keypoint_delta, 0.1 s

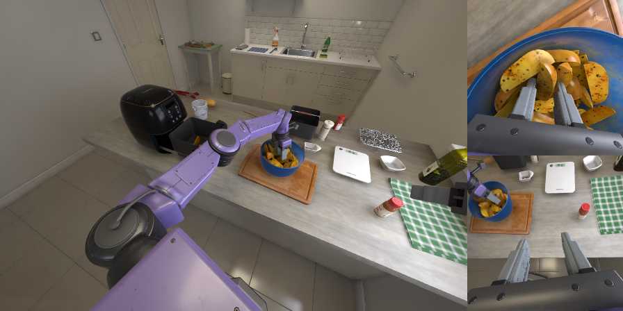R 398 274 154, 18 76 62, 96 0 -28, 50. L 246 574 558, 21 97 -7, 34 -14 -93, 30. Base. Head 38 46. Camera 644, 0 72 70, 100 0 0

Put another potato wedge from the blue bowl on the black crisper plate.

R501500501500501501500501501 L501503501498501504501499496 B500500500 E500500
